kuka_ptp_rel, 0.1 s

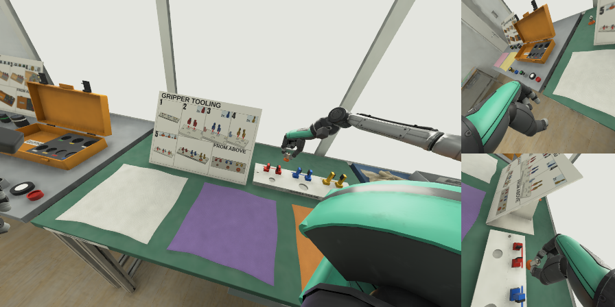R joints 77 118 -78 100 119 -49 -36, 357 -592 928, 0 -2 -100, 99 16 -1, 3, tips 15 34 124, 16 58 125, 7 45 63, -10 43 56, -22 41 51. L joints 66 38 -44 122 41 -107 58, 501 131 986, -1 0 -100, -100 -8 1, 22, tips 15 -21 125, 15 -72 126, 7 -43 74, -10 -40 66, -21 -39 60. Torso joints 210. Base. Head -40 29. Camera 143 -59 1275, 58 -57 -58, -64 -76 11

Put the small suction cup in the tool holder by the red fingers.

R: PTP_REL {A1 -0.70, A2 1.68, A3 -0.02, A4 3.83, A5 -1.34, A6 2.22, A7 3.21}
R: GRIP(0.0)
L: GRIP(21.6)
